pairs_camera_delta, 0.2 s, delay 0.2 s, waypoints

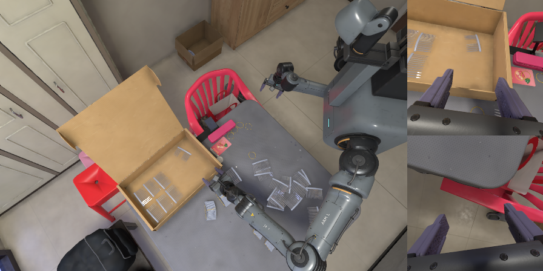R 394 -259 1471, -14 41 90, -91 -41 4, 94. L 37 198 1224, -50 -29 82, 75 -62 23, 72. Base. Camera 1384, 0 -36 -93

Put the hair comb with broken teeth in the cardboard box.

R: position x=+0 y=-1 z=-1 rotation rx=+0.1 ry=+0.0 rz=+0.0 | L: position x=+49 y=+62 z=+30 rotation rx=+0.6 ry=+0.5 rz=+2.7 | base forward=+0 left=+0 turn_left=+0.0
